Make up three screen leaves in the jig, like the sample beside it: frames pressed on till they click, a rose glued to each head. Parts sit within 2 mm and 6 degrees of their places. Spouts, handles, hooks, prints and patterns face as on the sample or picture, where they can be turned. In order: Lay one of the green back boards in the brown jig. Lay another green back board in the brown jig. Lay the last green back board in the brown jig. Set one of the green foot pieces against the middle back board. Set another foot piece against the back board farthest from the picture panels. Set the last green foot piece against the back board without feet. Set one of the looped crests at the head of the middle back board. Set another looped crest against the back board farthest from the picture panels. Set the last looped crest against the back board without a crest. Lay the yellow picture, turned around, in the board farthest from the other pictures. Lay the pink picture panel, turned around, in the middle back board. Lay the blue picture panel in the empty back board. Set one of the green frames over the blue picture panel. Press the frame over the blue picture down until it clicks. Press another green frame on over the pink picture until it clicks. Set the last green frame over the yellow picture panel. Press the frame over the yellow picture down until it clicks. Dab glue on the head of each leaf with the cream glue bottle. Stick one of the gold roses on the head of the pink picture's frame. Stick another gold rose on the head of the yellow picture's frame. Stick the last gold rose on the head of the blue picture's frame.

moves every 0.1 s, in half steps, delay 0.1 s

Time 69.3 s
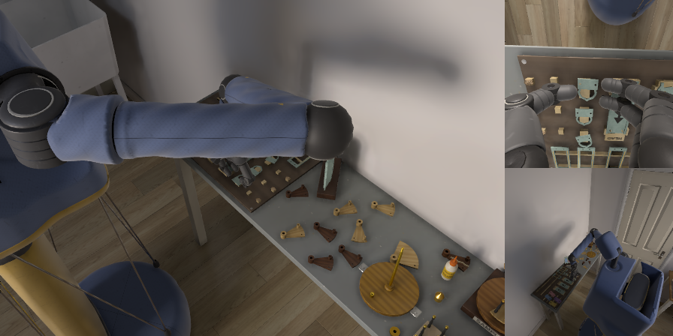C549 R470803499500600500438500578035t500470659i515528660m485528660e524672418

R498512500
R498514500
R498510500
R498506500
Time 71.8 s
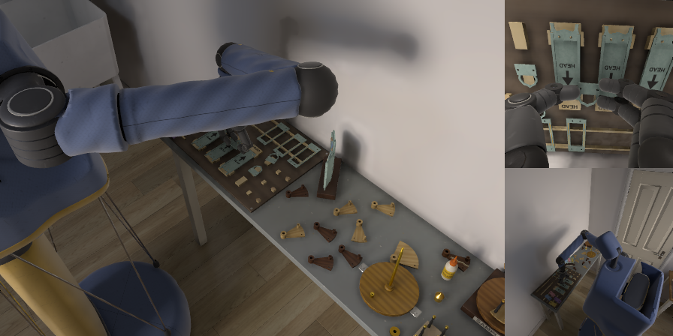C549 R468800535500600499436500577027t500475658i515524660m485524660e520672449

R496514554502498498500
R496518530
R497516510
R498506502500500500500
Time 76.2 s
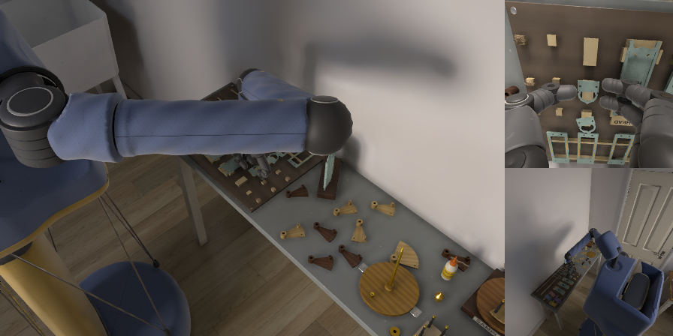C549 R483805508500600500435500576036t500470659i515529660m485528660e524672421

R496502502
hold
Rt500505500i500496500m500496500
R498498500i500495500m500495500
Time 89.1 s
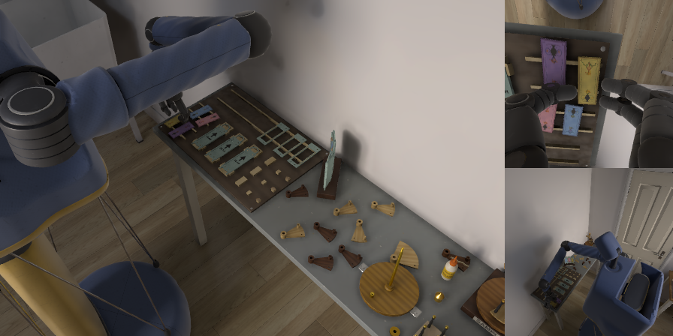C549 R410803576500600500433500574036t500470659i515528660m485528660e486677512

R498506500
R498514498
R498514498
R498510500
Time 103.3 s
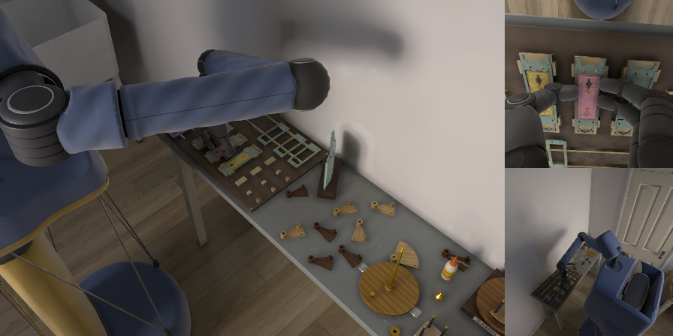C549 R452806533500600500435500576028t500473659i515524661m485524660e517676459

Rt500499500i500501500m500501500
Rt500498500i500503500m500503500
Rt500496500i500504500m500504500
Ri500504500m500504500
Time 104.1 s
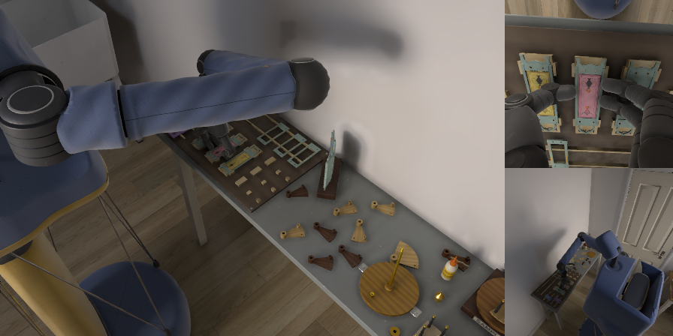C549 R452806533500600500436500577037t500469659i515528660m485528660e517676459

hold
hold
hold
hold
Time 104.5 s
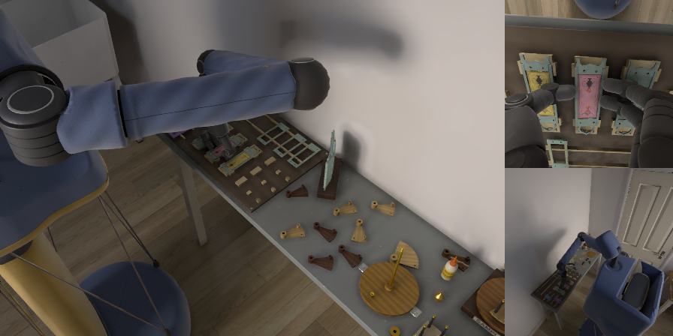C549 R452806533500600500436500577038t500469659i515529661m485528660e517676459

hold
R496494502i500500501
R500490504
R513490512i500500499m500501500
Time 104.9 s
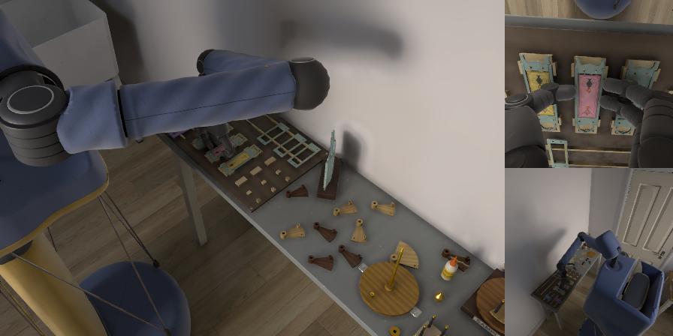C549 R452806533500600500436500577038t500469659i515529661m485528661e517676459

R524494521t500501500i500499499
R516496516
hold
hold
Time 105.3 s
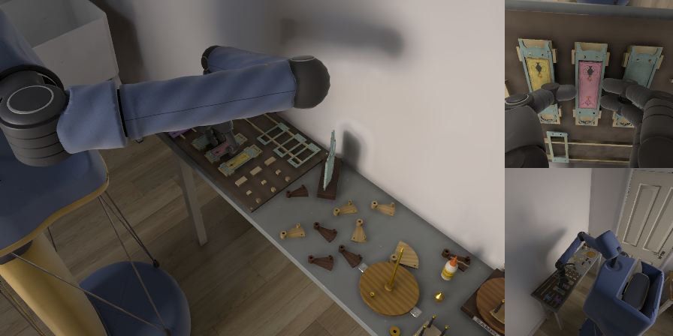C549 R456805536500600500436500577037t500470659i515529661m485529661e517675459

Rt500504500i500495500m500495500
R498498500t500505500
Ri500494500m500494500
Rt500503500i500494500m500494500
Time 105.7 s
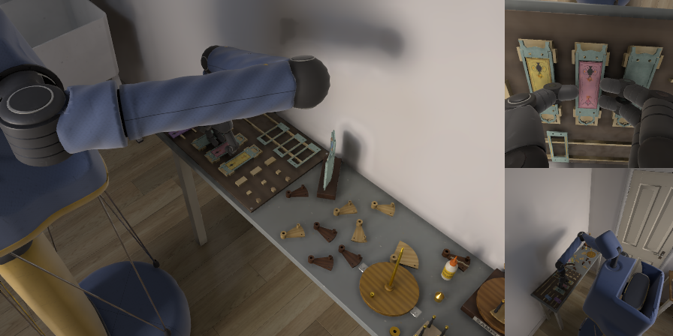C549 R456805536500600500436500577030t500473659i515525660m485525661e517675459

Rt500502500i500494500m500494500
Rt500503500i500494500m500494500
Rt500503500i500494500m500494500
Rt500504500i500494500m500494500
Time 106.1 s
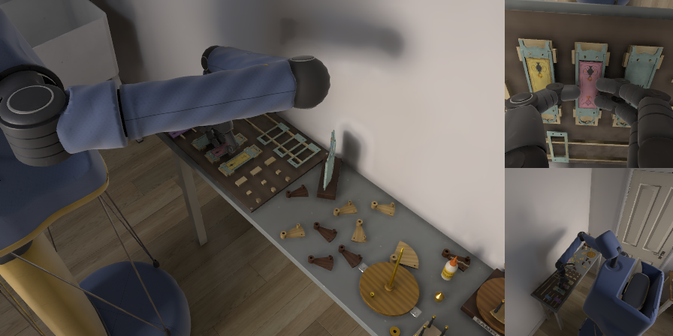C549 R456805536500600500436500577021t500476659i515519661m485519661e517675459

Rt500504500i500495500m500495500
Rt500505499
Rt500505499
Rt500505500
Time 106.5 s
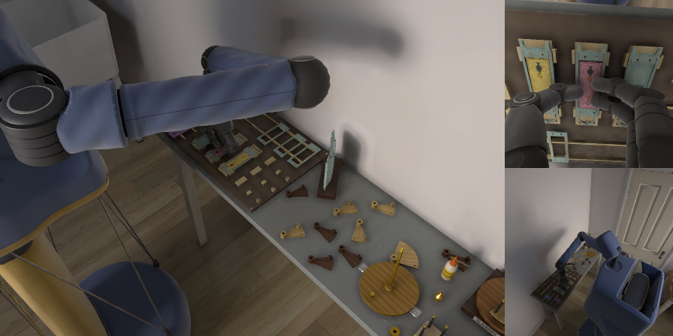C549 R456805536500600500436500577010t500481659i515513660m485513661e517675459

Rt500499500
Rt500501499i500498499m500498499
Rt500502500i500500499m500499500
hold
Ri500501500
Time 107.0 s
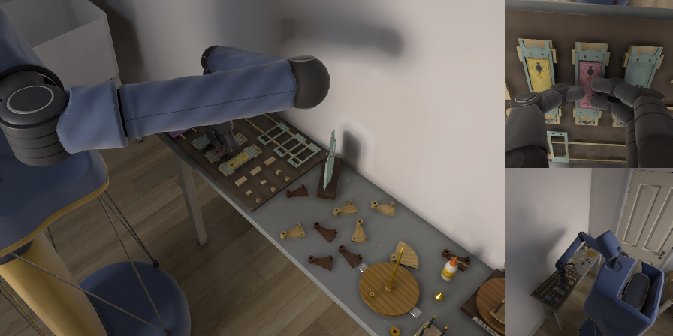C549 R456805536500600500436500577007t500483658i515512660m485512660e517675459

hold
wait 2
R498502500
R498504500
R498504500
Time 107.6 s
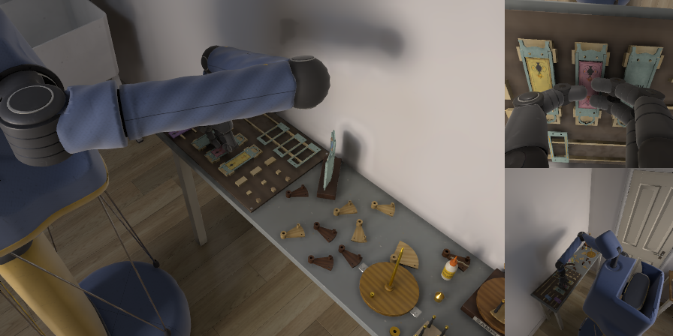C549 R456805536500600500436500577004t500486659i515513660m485512660e517675459

R498502502
R496502502
R496502500
R498500500
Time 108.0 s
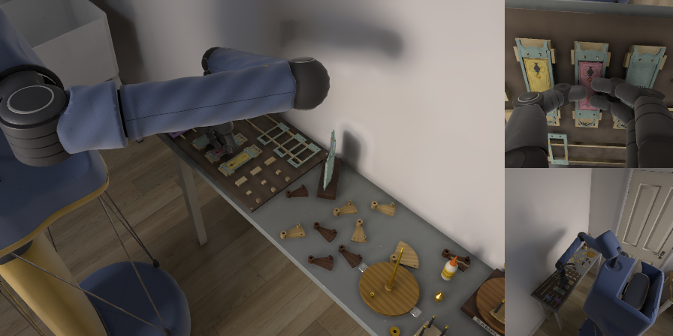C549 R456806536500600500436500577004t500486659i515513660m485512660e517676459

R498498500m500501500
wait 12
R496500500
hold
hold
R498498500
R498492500
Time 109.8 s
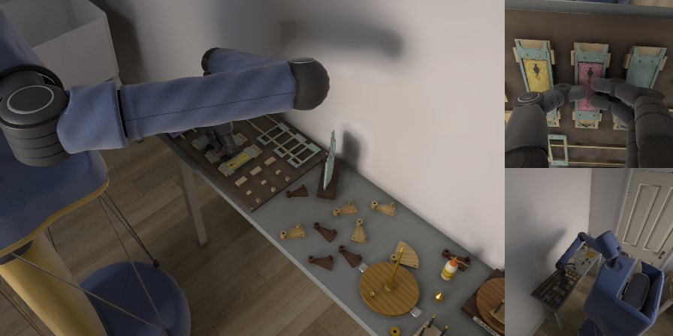C549 R456806536500600500436500577004t500486659i515513660m485513660e517676459

R498486500t500495500i500504501m500505500
R498486500t500487500i500513500m500513500
Rt500484501i500515500m500515500
hold
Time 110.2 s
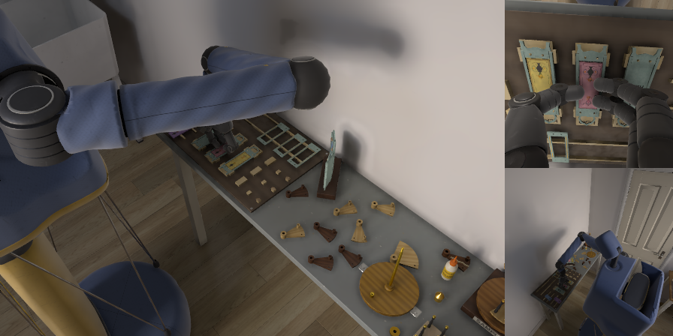C549 R456804535500600500436500577013t500482659i515516660m485517660e517675459

hold
Rt500498500i500503500
Rt500500499
hold
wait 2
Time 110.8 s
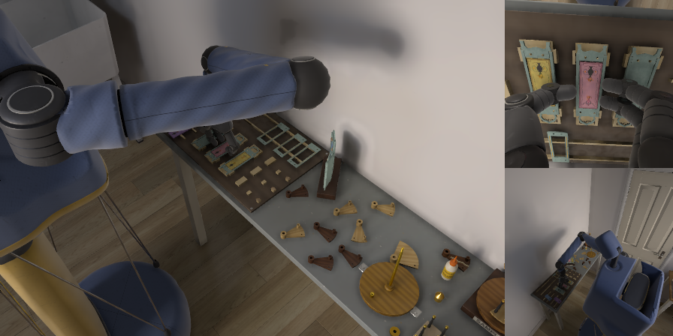C549 R456804535500600500436500577036t500470659i515529660m485528660e517675459

R496486504
R491476511i500499500
R482474530500502500500
R474478549
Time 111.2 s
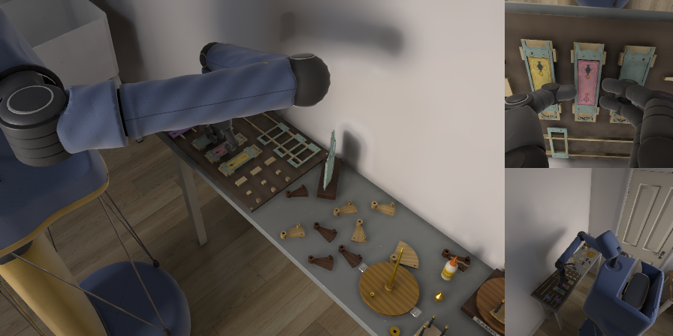C549 R455801537500600500436500577036t500470659i515528660m485528660e517674460

R464482568500504500500
R459486578498506500500e469500577
R456490583e464498582
R456494585500504500500e460496582
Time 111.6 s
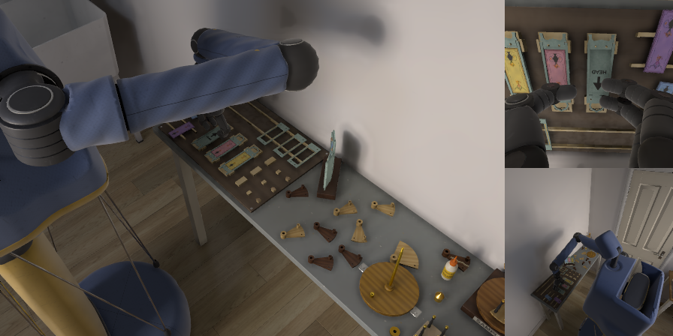C549 R448798552500600499438501579036t500470659i515528660m485528660e512673473

R456498585502506500500e453474589
R456498585502506500500e452474585
R456502583502504498500e451498577
R459506578500504500500e454512565
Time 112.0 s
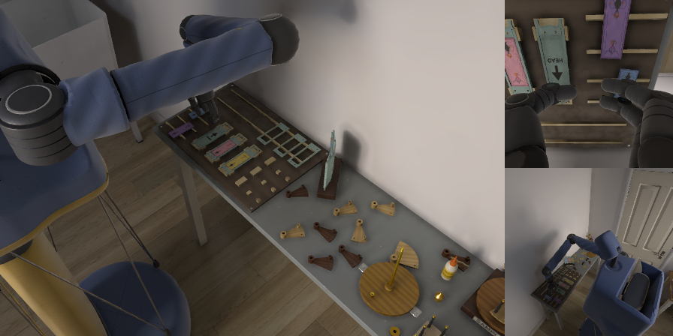C549 R440798568500600499441500581036t500470659i515528660m485528660e502669493

R464510566500504500500
R472514553502504500500
R482516534
R490516517
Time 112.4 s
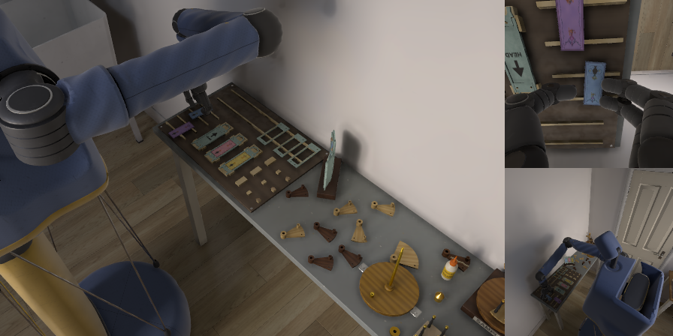C549 R432801584499600499444500583036t500470659i515528660m485528660e493672505

R495510505
hold
hold
R498506500500500498500
R498514500
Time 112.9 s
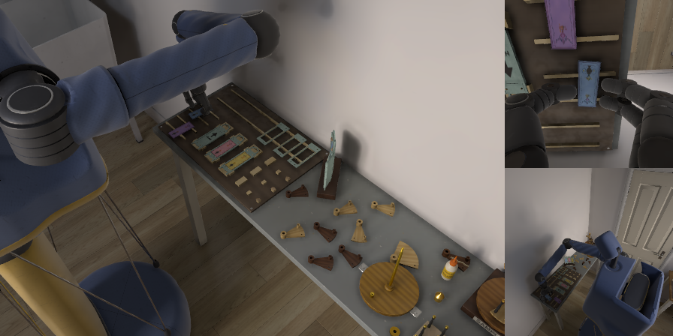C549 R431803585499600500444500583036t500470659i515528660m485528660e491674507

R496514500
R498510500
R498506500
R498502500
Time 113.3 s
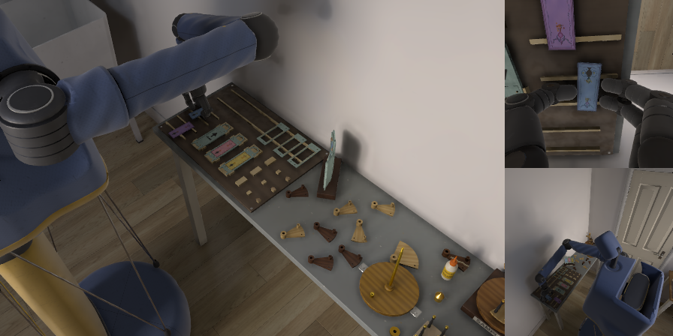C549 R431806585500600500444500583036t500470659i515528660m485528660e491676507

hold
Rt500505500i500496501m500495500
hold
Ri500495500m500495500
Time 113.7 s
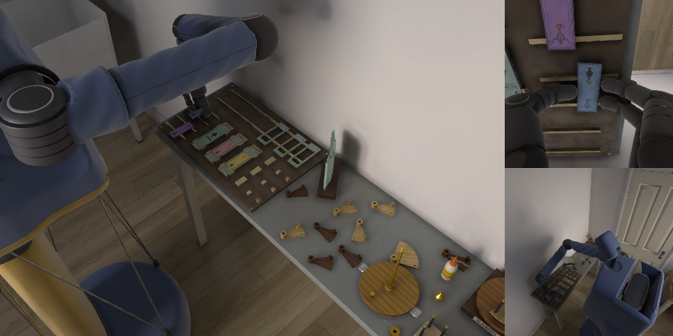C549 R431807585500600500444500583035t500471659i515527660m485528660e491676507

Rt500503500i500495500m500495500
Rt500499499i500499499m500499499
Rt500502498i500498499m500498498
R498494500
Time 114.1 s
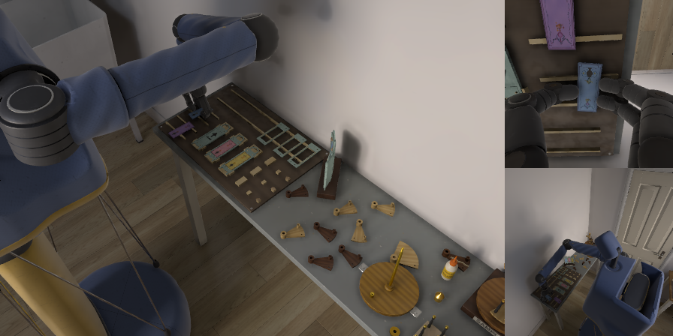C549 R431807585500600500444500583029t500473659i515524660m485524661e491676507

R498482498t500504499i500498500m500497500
R504474484500498500500m500497500
R510474463500496500500
R517480438500494500500i500497499e538482454
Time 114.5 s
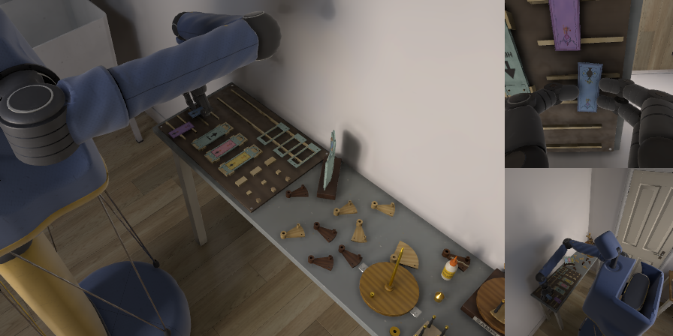C549 R432803583500600500443500582028t500474659i515524660m485524661e492674506

R524486420500494500500e543480445
R529492411500492500500
R527496409498492500500
R524502414498492500500
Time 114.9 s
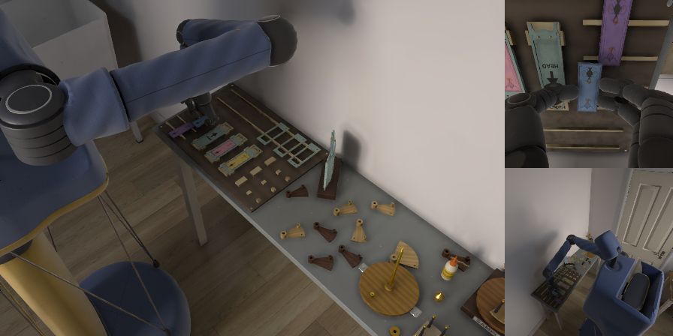C549 R438801565500600501439500579028t500473659i515524660m485524661e501670494

R521508428498494500500e533500443
R514514449498496500500e523506458
R507518473e513512475
R501516488e503512492
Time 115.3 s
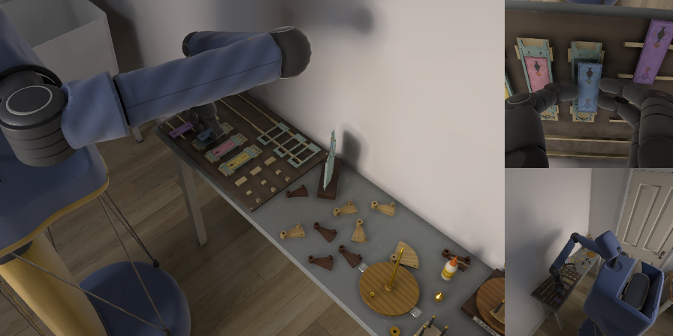C549 R442803552500600500436500576028t500473659i515524660m485524661e508670482

hold
R498500500
hold
hold
R496500500500498500500
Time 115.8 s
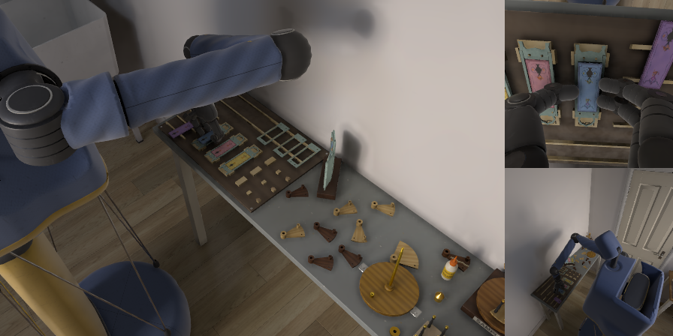C549 R442805551500600500436501576028t500473659i515524660m485524661e509672481

hold
R498502500
hold
R498500500
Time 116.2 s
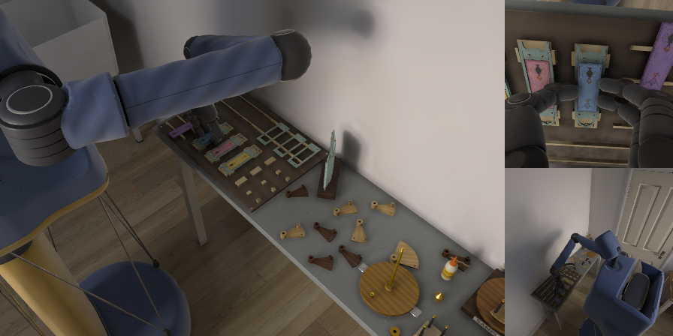C549 R442806550500600500435500576028t500473659i515524660m485524661e509672481

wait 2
Rt500502499i500499499m500498499
Rt500500499i500499500m500499500
Rt500498500i500502500m500502500
Rt500497500i500503500m500503500
Rt500496500i500505500m500505500
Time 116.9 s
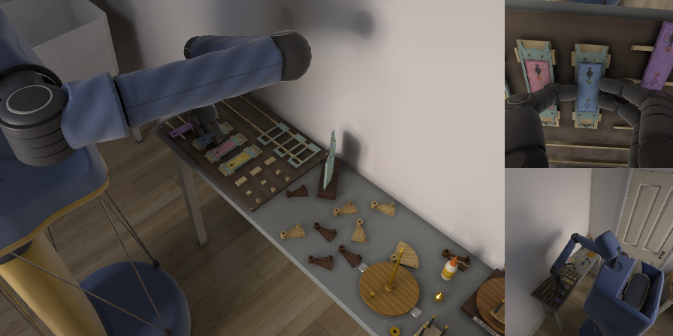C549 R442806550500600500435500576029t500473659i515524660m485524661e509672481

hold
Rm500503500
Ri500501500m500502500
hold
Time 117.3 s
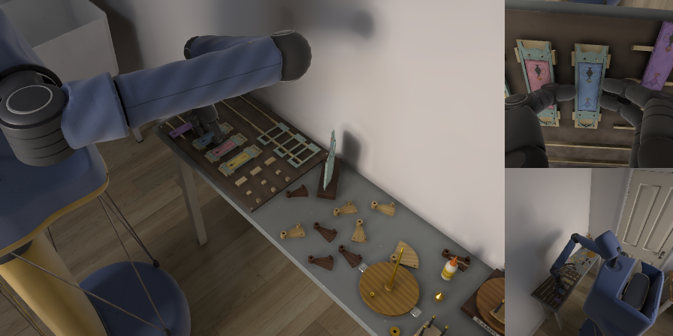C549 R442806550500600500435500576037t500469659i515528660m485528660e509672481

hold
Rm500500501
Rm500499500
hold
hold
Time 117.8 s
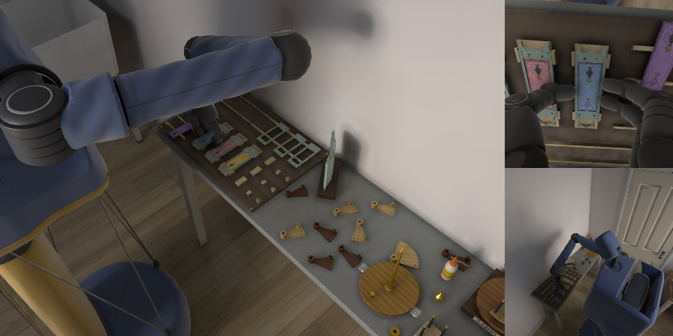C549 R442806550500600500435500576038t500469659i515528660m485529661e509672481

R500486500
R508472501t500496500i500505500m500505500
R530468502
R552472502
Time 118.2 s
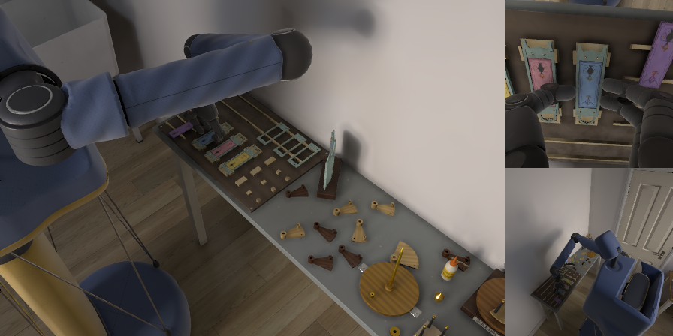C549 R443803550500600500435500576038t500468659i515529660m485529661e509670480

R574478503m500502499e521476458
R588482502e523476456
R594486503500502500500e520484454
R594490505e517484458
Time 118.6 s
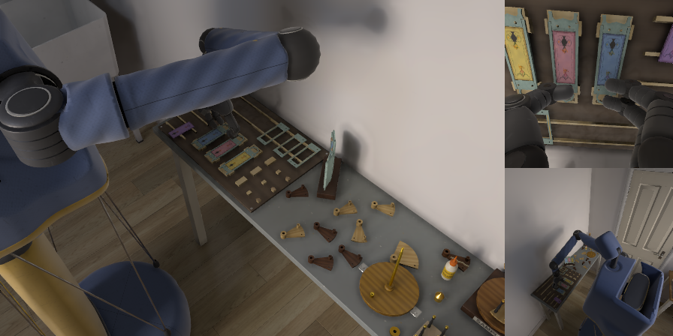C549 R459799551500600500435500576046t500465659i515533660m485533660e513665472

R594496505
R596500503
R594500503
R591504501500502500500
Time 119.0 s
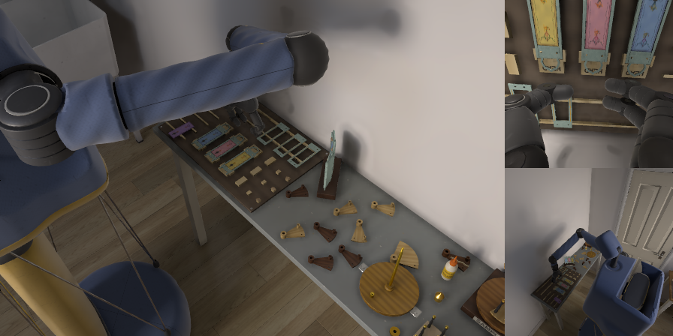C549 R480798552500600500435500576046t500465659i515533660m485533660e517662463

R576508501e506502485
R562512503e502502496
R538516504
R518518500
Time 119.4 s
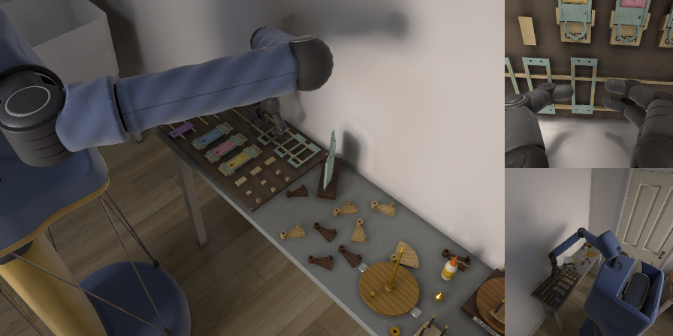C549 R497800552499600500436499577046t500465659i515533660m485533660e518662460

R504512498
hold
hold
hold
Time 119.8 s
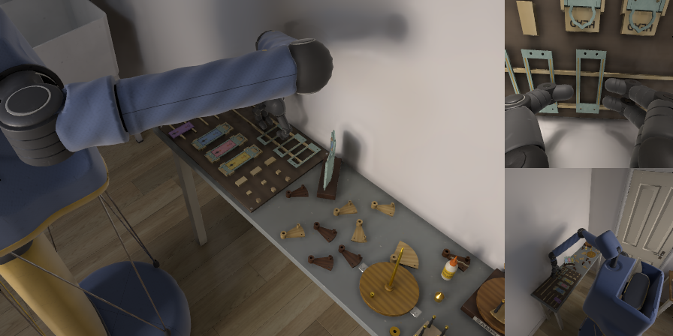C549 R500803552499600500436500577046t500465659i515533660m485533660e518664459

hold
R496496502
R496496504
hold
hold
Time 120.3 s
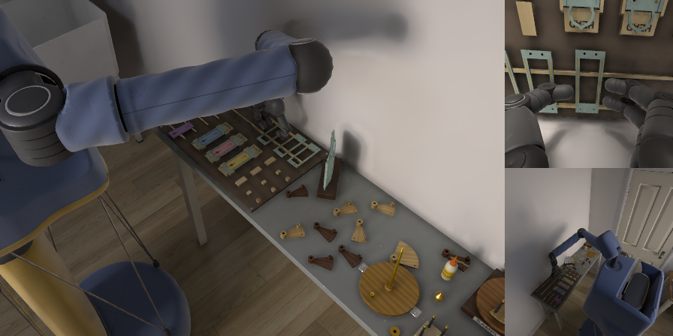C549 R500803553500600500436500577046t500465659i515533660m485533660e518664460

hold
R498506500
R496514500
R496514500
R496510500
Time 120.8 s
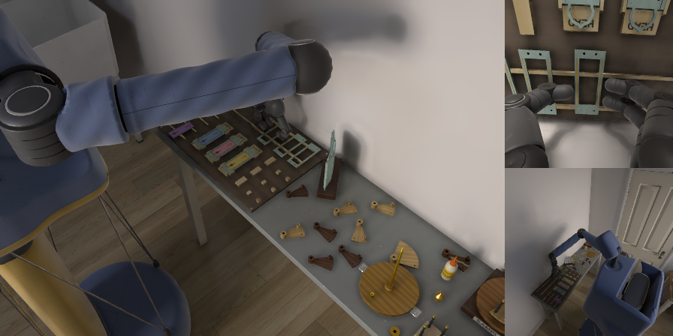C549 R500805553500600500436500577046t500465659i515533660m485533660e518665460

R498506500
R498502500
hold
Rt500503500i500496500m500496500
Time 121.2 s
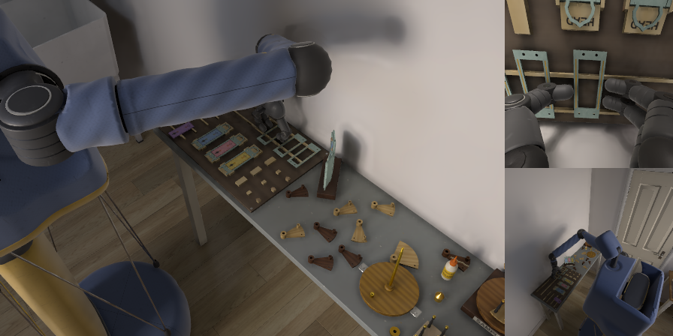C549 R500807553500600500436500577046t500465659i515533660m485533660e518666460

Rt500504500i500495500m500495500
hold
Rt500506500i500495500m500495500
Ri500496500m500495500
Rt500500499i500500501m500499500
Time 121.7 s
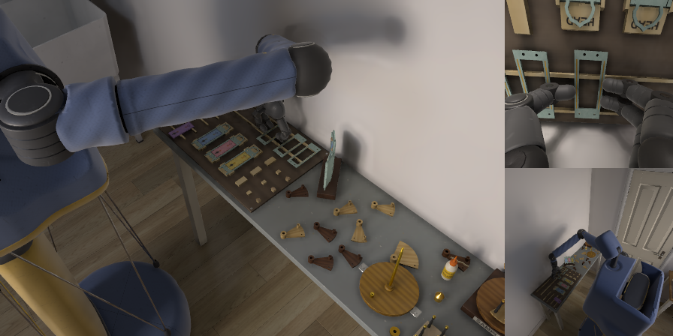C549 R500807553500600500436500577038t500468659i515529660m485529660e518666460

Rt500502498i500498499m500498499
Rt500503497i500497498m500497498
R496498500t500504499
R496488500m500496499
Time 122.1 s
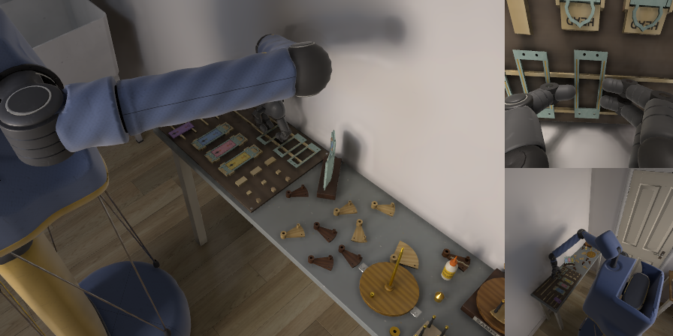C549 R500807553500600500436500577038t500468658i515529660m485529660e518666460

R492476501i500497499
R472468501
R448470500t500505498
R426476499
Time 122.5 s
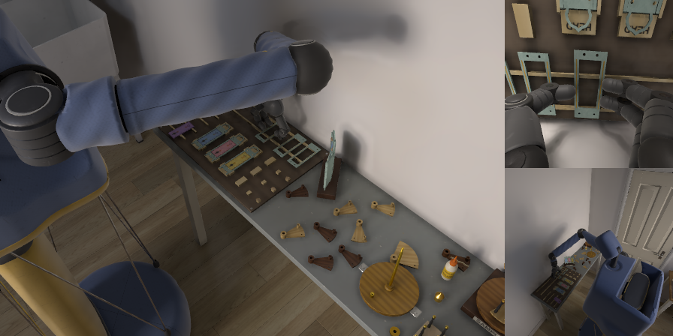C549 R498803553500600500436500577038t500468659i515528660m485528660e518664460

R411480500e493494525
R403486501e490496533
R399490500
R397496500
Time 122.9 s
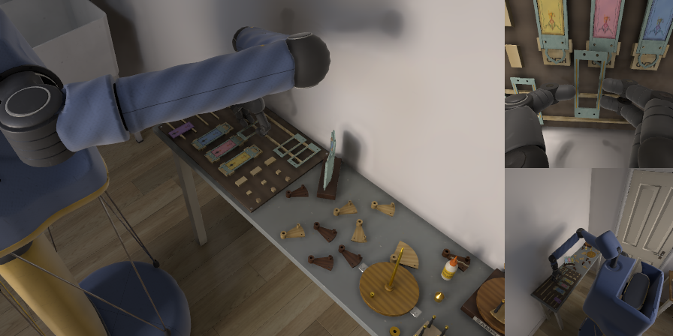C549 R480799552500600500436500577038t500468659i515529660m485529660e516663464

R400500498500498500500
R402504498e483516540
R403506501e478516548
R415510500
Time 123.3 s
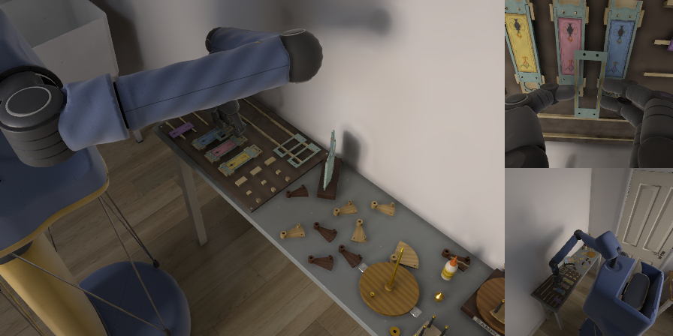C549 R459799552500600500435500576038t500468659i515529660m485529660e513665472

R432514498
R458518499
R478520499
R492512499
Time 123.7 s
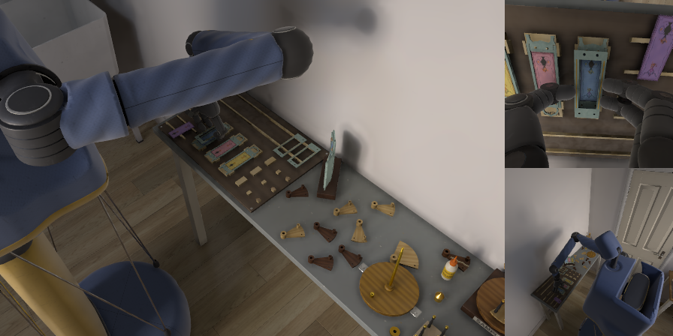C549 R444802552500600500435500576038t500468659i515529660m485529660e509670480

hold
hold
hold
R498502502
R498504502
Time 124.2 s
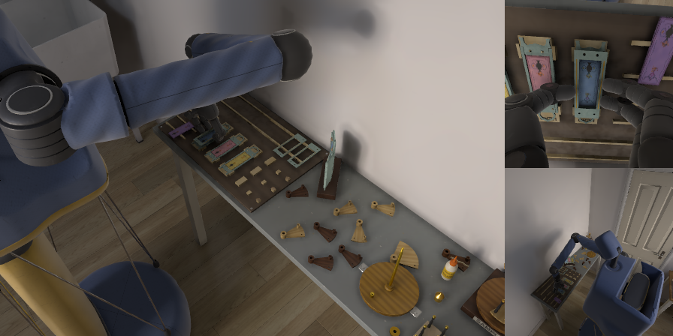C549 R443804552500600500435500576038t500468659i515529660m485529660e509671480

R498504500
R498504500
R498506500
R498508502
